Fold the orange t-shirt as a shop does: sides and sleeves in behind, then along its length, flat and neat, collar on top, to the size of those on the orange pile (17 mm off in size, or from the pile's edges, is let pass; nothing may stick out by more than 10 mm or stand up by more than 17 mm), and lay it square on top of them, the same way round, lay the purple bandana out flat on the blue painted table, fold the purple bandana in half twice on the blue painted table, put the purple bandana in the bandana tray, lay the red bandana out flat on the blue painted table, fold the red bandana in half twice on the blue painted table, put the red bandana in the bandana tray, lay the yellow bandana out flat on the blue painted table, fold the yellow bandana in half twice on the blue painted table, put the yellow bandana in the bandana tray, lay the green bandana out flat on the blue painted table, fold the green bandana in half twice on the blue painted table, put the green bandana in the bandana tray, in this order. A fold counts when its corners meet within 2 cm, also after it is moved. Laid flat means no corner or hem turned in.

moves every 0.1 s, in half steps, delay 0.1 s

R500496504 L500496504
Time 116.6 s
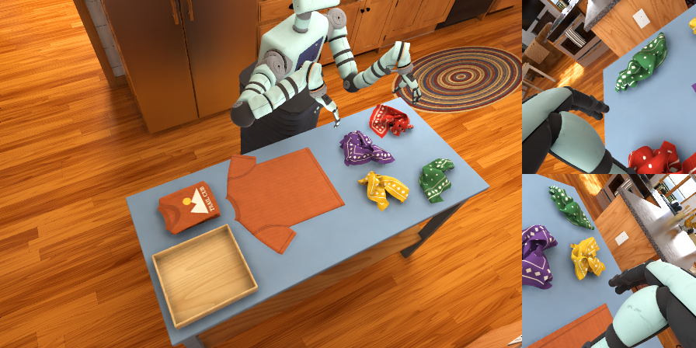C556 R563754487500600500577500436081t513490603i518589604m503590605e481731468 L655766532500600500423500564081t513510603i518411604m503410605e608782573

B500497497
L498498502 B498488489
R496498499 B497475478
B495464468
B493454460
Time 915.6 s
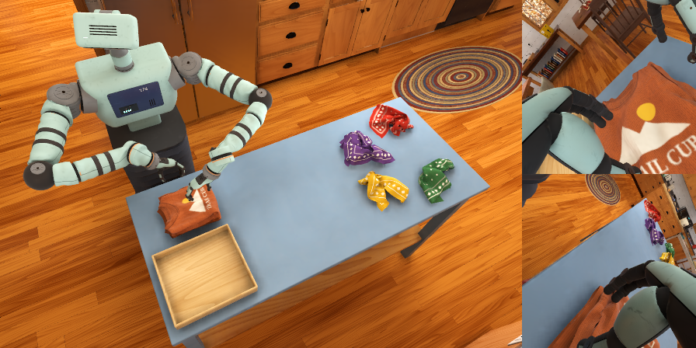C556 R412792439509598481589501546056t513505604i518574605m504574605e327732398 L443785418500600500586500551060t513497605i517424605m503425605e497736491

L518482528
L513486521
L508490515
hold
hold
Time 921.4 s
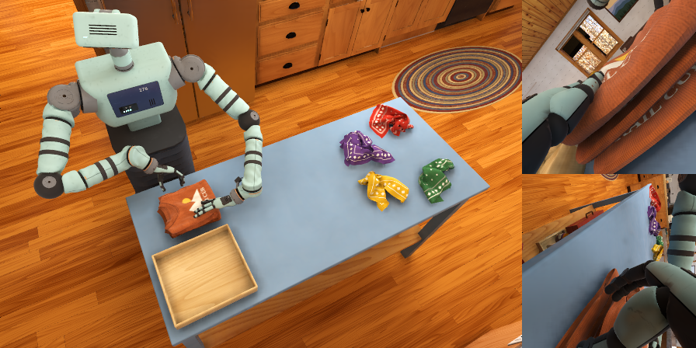C556 R410806437521587455591500542060t513503604i517575605m504575605e323752402 L452815410459589479578546541025t547413562i522379581m504372586e486770497

L498504502
L498506502
L498506500
L498508500
L498508502
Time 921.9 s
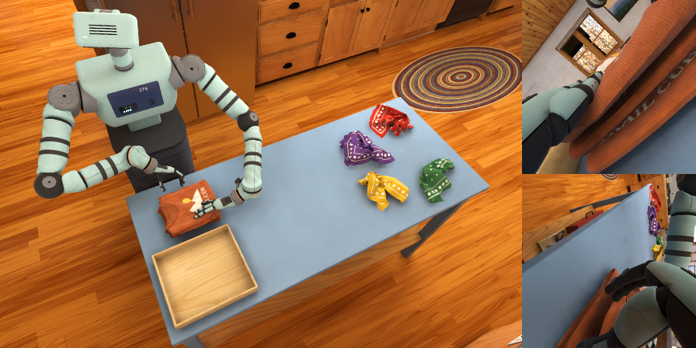C556 R410806437521587455591500542060t513503604i517575605m504575605e323752402 L452818411459588479578547541025t547413562i522379581m504371585e485771497

L498508502t499500500
L498508502i500501501m500500501
Lt500500501
L498506502
L498508500t501501502i500502502
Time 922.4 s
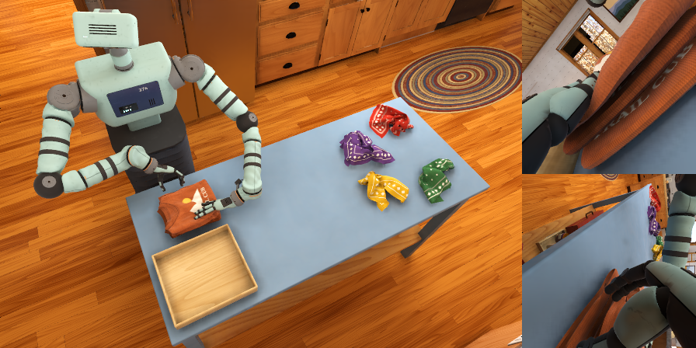C556 R410806437521587455591500542060t513503604i517576605m504575605e323752402 L452819411458588478578547541025t546412561i522378580m504369584e484772497

Li500502503m500502503
Lt500502503
L498508502t501502503
Lt500502503i500503503m500502502
L498510500t500502503i500503503
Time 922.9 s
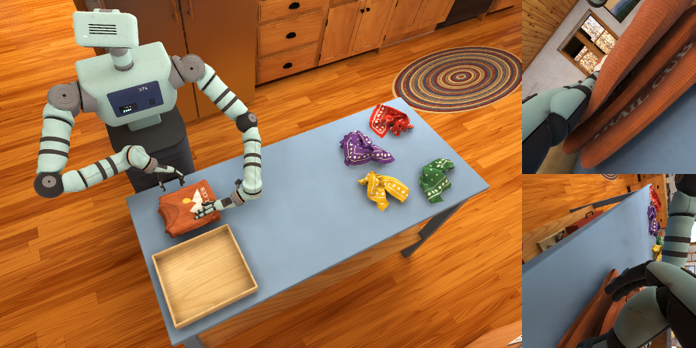C556 R410806437521587455591500542060t513503604i517575605m504575605e323752402 L452819411458588478578548541025t547412561i522378580m503370585e484773496

Li500503503m500502501
R500498500 Lt500502503m500502500
Li500503503
Lt500502503
Li500503504
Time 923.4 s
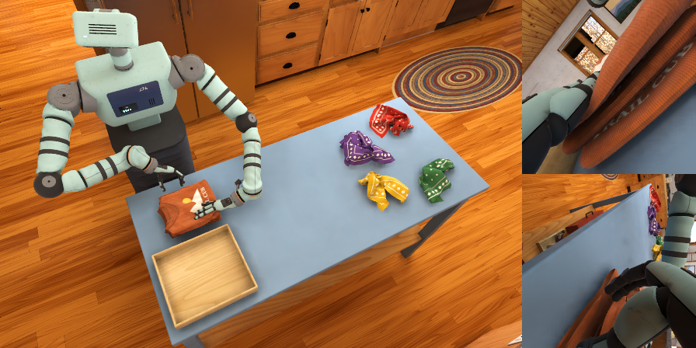C556 R410806437521587455591500541060t513503604i517576605m504575605e323752402 L452819410457588478578548541025t546412562i523379581m504371585e483773496

Lt500502504m500504503
hold
hold
Lm500502503
Li500504504
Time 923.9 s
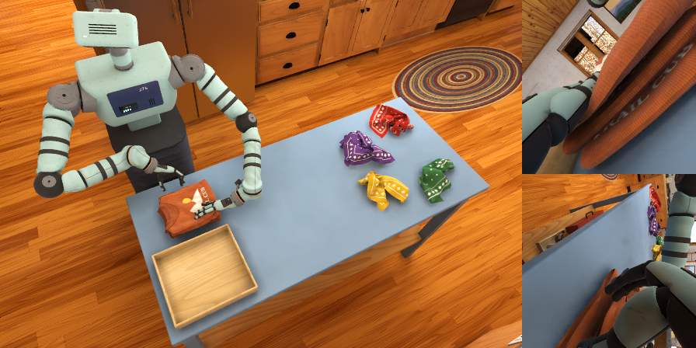C556 R410806437521587455591500542060t513503604i517576605m504575605e323752402 L452819411457588478578548541024t547413562i523379581m503373585e483773496

R500498498
R501498496 Lm501503505
R503498494
R503496492
R503496490 Lm500502503
R505498489 Li499504504
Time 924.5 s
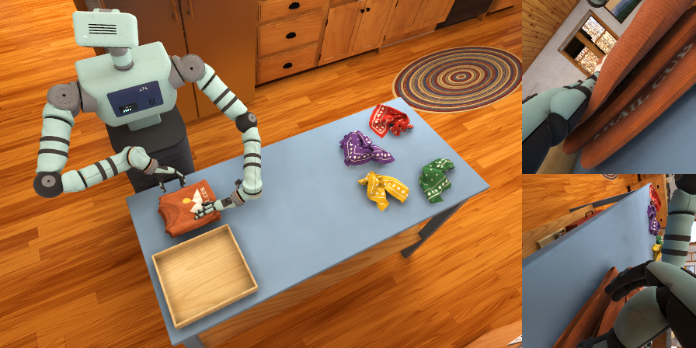C556 R410806436521587455591500542060t513503604i517576605m504575605e323751402 L452819411457588478577548541024t547413562i523379581m504372586e483773496

R506498487498500500500 Lm500502502
R506496487 L500510502
R506496487 Lm500502502
R506498487
R506498487
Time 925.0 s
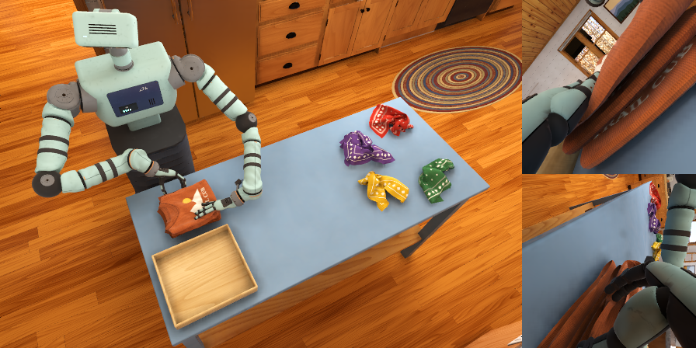C556 R412806432521586454591500542060t513503604i517576605m504575605e324749401 L452819411457588478577548541024t547413562i522380581m504371586e483773496

R504496487 Li500503504
R505496489
R503498492
Li500504504
R501500496
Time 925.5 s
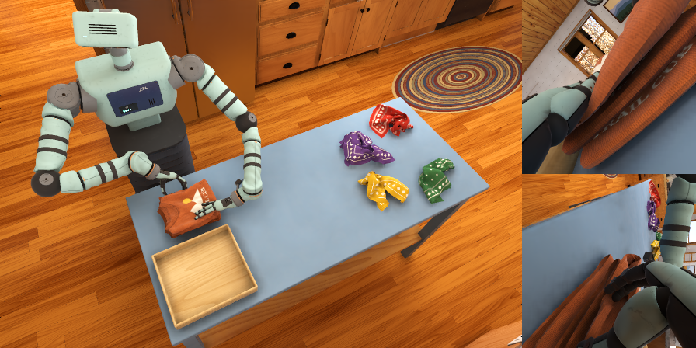C556 R413805429521587454591500542060t513503604i517576605m504575605e324748401 L452819411457588478578548541025t547413562i522379581m504371585e483773496

Lt500503504
Ri501500500
R500498500
hold
R500496500i501499500 Lt501502503
R500494502
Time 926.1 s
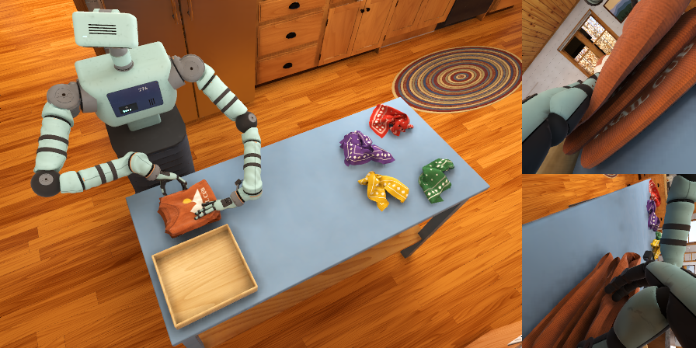C556 R414806429521586454591500542060t513503604i518576605m504575605e324747401 L452819410457588478578548541025t546413563i522380581m504371586e483773496

R500492502
R498492502i499500500 L498510502
R497492504
R497494506 Lt501502502
R495496509
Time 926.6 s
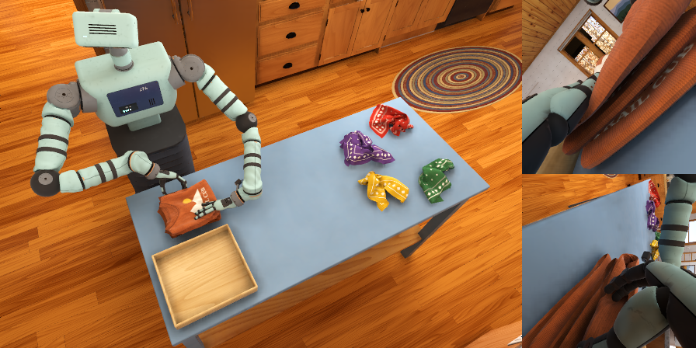C556 R413804429521586454591500542060t513503604i518575605m504575605e324747401 L452819411457588478577548541025t546413563i522380581m504371586e484773496

R494496513
R494494513
R494494515
R492496515
R494496515 Li500503503
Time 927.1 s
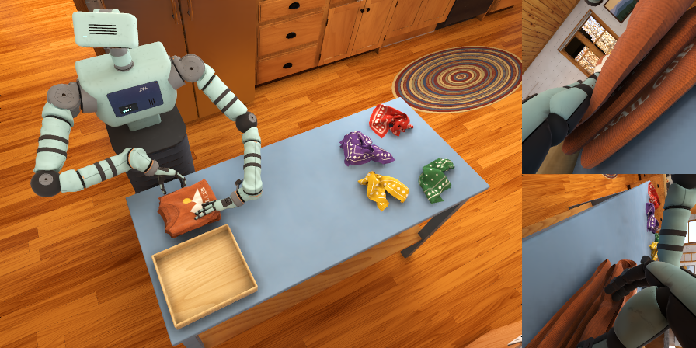C556 R412803433521586454591500542060t513503604i517575605m504575605e324748401 L452819410457588478577548541025t546413562i522380581m504371586e483773496

R494494513
R495492511
R495488507502502502500
R495482505506502503500
R493478505513504504500
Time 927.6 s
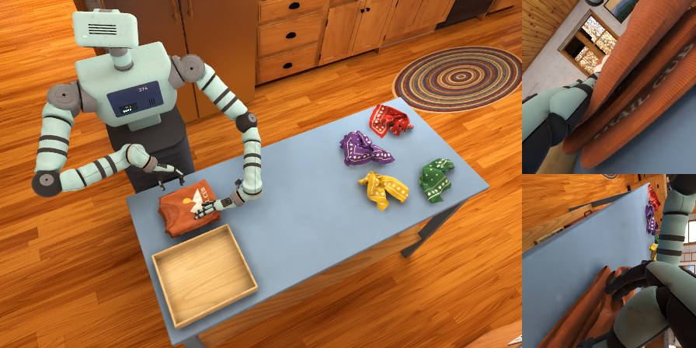C556 R410802435521587454591500541060t513503604i517575605m504575605e324748401 L452819410457588478577548541025t546413562i522380581m504371586e483773496

R493474505515506506500e501462490
R492470503517504508500e501456490 Lm500501502
R494470501519504508500e495460493 Lt501503502i500503504
R494472499517506508500
R494476501515504506500 Lt500502502
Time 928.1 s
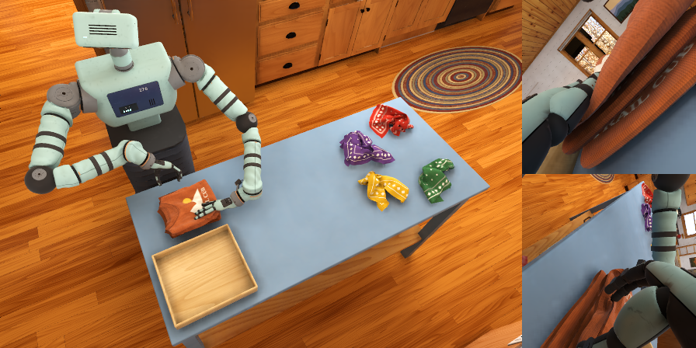C556 R408796437514593466593500538060t513503604i517575605m504575605e323739399 L452819410457588478577548541025t546413562i522380581m504370585e484773496

R496482500511502505500
R498488500506502503500
R498492500 Lt498501503
hold
Lm500502502
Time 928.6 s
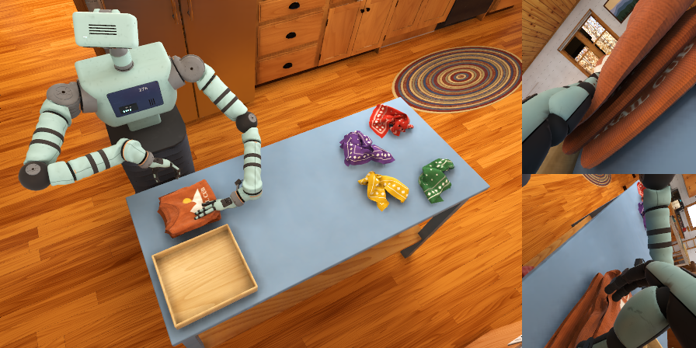C556 R407791437509596475594501535060t513503604i517575605m504575605e323733398 L452819410457588478577548541026t545413562i522379581m504370585e484773496

Lt498501503
Lt498501503m500502501
Lt497501503m500502501
R502500498 Li501503503m500502500
hold
Lm501502499
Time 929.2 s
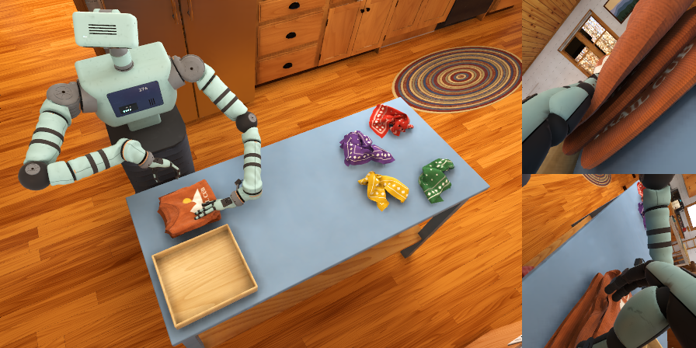C556 R407791437509596475594501535060t513503604i517575605m504575605e323733398 L452819411457588478577548541025t545413562i522380582m503371586e484773496

hold
Lt498500502m501503502
Lm500502502
L500498500500500500500m500501502
L500498500500500498500
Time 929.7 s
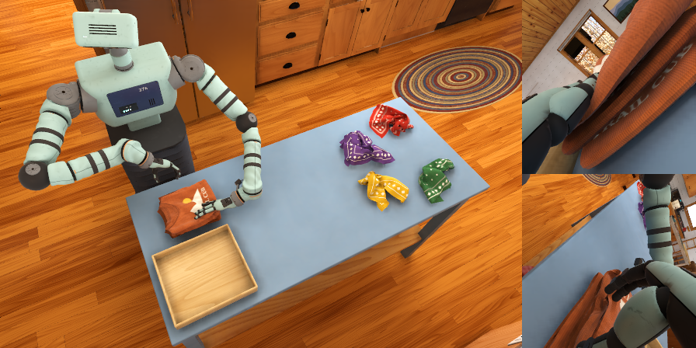C556 R407791437509596475594501535060t513503604i517575605m504575605e323733398 L452819411457588478577548541024t545412562i522379581m504372584e484773496

L498504500t496500502i501503503m500501503
L498498502501500494500t496500501m500502504
L498486502
L498476500m499501502
L500468498500500498500t498500501i501501501m499500500
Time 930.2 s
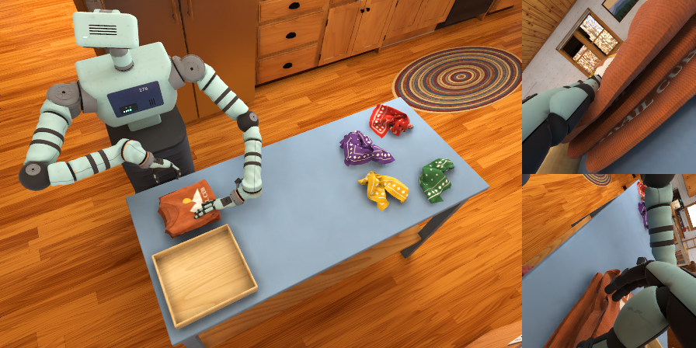C556 R407792437509596475594501535060t513503604i517575605m504575605e323733398 L452817411459588479578547541023t542413563i523382583m504373588e485772497

R498498502 L500464498t499499500i500499499m500498498
L498462500500500498500t503499499i499498498m500498498
L498466500i499497497
L498470500t504500499
L498476500t503501499i500499499
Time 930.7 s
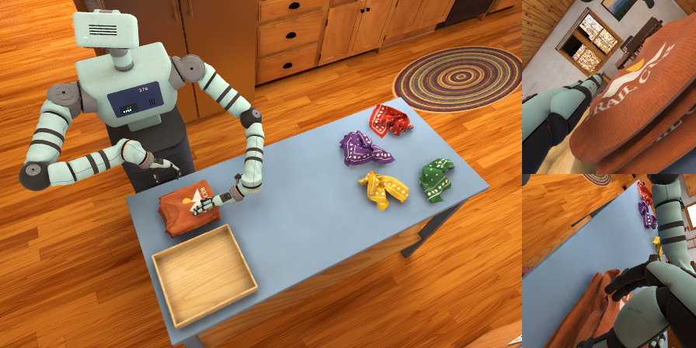C556 R407792437509596475594501535060t513503604i517575605m504575605e323733398 L452808410460589478579546541024t544412563i522380582m504371586e488768498

L498482500t501500500
Lt501500500
L498494502t501500500
hold
Lt501500500
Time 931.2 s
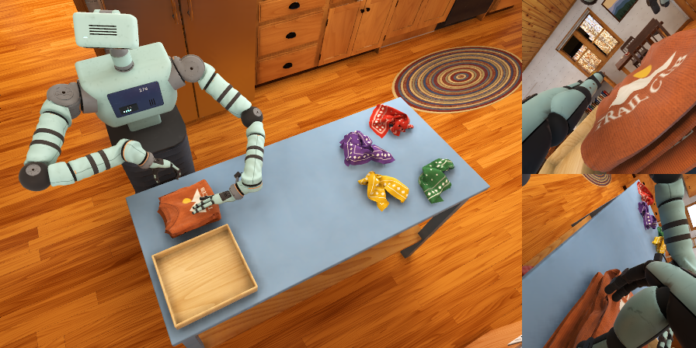C556 R407792437509596475594501535060t513503604i517575605m504575605e323733398 L452806410460589478579546541025t547413563i522379581m504371586e489766498

Rt500501500i500499500m500499500
R498496500502502500500 L498496502
R498494498502504500500t500507500i500496500m500498500 L498492502500498498500
R496490497502506500500t500503500m500497500 L500484502500496498500t499499500
R495486495502510500500t500504500m500498500 L502478504502494498500
R495482493502514500500t499500500m500499500 L502472504502492498500
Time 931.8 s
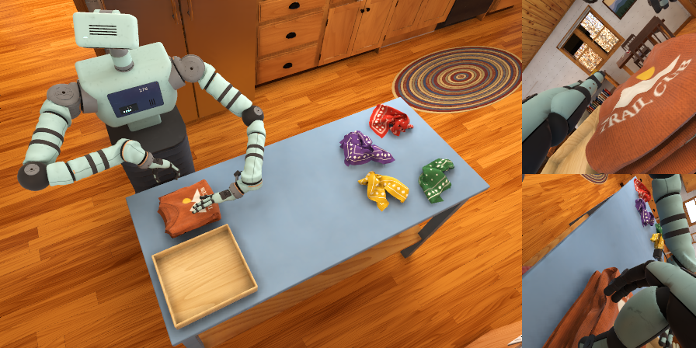C556 R407790436508597476595500531053t513507605i517572605m504573605e322733398 L453804410461589478578545543025t547413563i522379581m504371586e490766499

R493478489504516500500t500503500i500498500m500499500 L504468503501490496500t501500500
R492478487506516501500t500509500i500494500m500497500 L504468503503488496500t501500500e519472510
R492478485506518501500t501500500i500499500m500499500 L504468503503486496500
R492478485506522501500t500499500m500499500 L506468501503486496500t501500500
R492478485506522501500t500496500 L504470503503486496500
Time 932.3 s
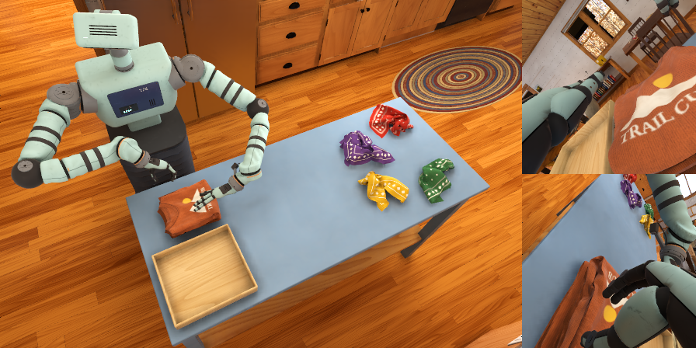C556 R405785432504598480599499515046t513511605i517569605m504571605e320729398 L455796410467592476575540553025t547413562i522379581m504371586e495759502

R492482483506522499500 L504474503503486496500t499500500
R492486483504522500500t500501500i500499500m500499500 L502478502504486498500t499500500
R492488485504522501500t500505500i500495500m500493500 L502482502504484500500
R494492485506522501500m500490500 L504484501504480500500
R496496482504522500500t500505500i500495500m500495500 L504484500506478499500t498499500
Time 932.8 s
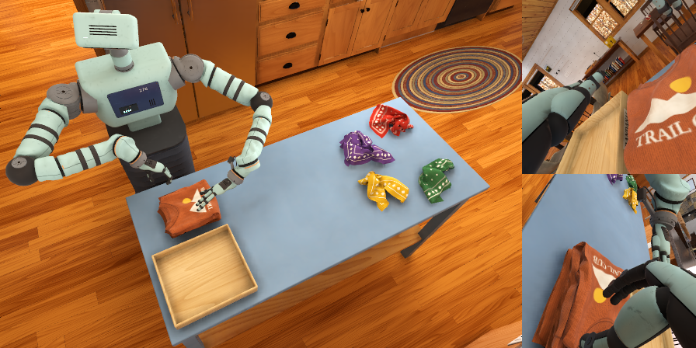C556 R404782427499599486600500494044t513511605i517568605m504568605e317726398 L456790410473593476567536565025t548413562i522379581m504371586e498753505

R494496483502524498500t500504500i500495500m500495500 L504486500506476499500
R494496481502526498500t500504500i500495500 L506486499508474499500t501500500
R493498479502526498500t500504500 L504484498508472499500t501500500
R495498476502528498500 L504486498508468499500
R495498474502530498500t499500500 L506486497510466499500t499500500
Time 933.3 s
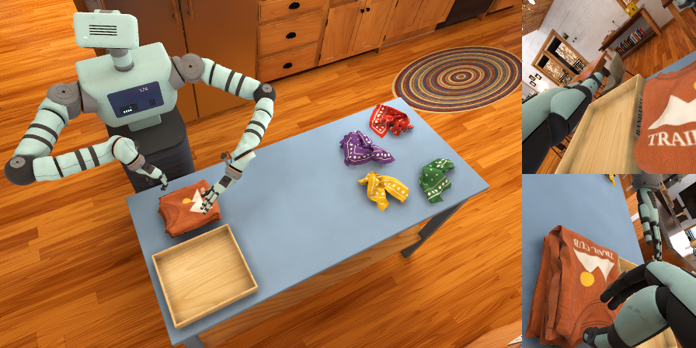C556 R402781421498599489595499470032t513517605i517561605m504561605e316726398 L459787410480595476548530582025t548413562i522379581m504371586e501744507

R495498474502532498500t500501500 L506486497510466499500t501500500
R495498474502532498500 L505486495510466499500t499500500
R495496472502532498500 L505486495510464499500
R496496470502534498500 L505486495510462499500
R496498470502534498500 L505486495510462499500
